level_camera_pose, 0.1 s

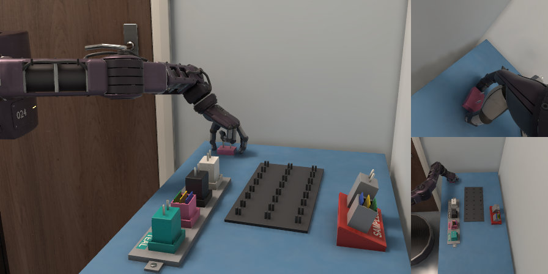R 51 385 1152, 0 100 0, 96 0 -29, 58, tips 13 4 104, 20 75 105, 6 75 105, -9 34 55, -18 32 50. Base. Camera 400, 0 29 96, 100 2 0
R513596538500600500596500471058t500500500i500500500m500500500r500500500l500500500 B500500500

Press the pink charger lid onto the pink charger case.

R513596538500600500596500471050t500507500i500494500m500495500r500500499
